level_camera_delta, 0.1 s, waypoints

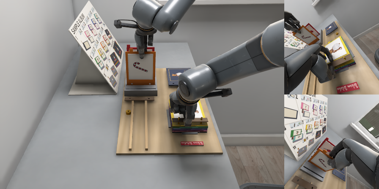R -7 412 944, -1 100 6, 0 -6 100, 0, tips 17 39 122, 24 55 124, 6 54 124, -14 42 57. L 124 532 702, 1 100 0, 19 0 -98, 6, tips 17 -30 108, 25 -60 110, 6 -45 64, -14 -43 57. Base. Camera 582, -1 53 85, 100 1 0

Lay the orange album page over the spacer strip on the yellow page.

R521478499499499499501t502515494i499492497m500492496r500499500 L501500500500500500502t500502500i500499500m500500500r500500500 B500500500
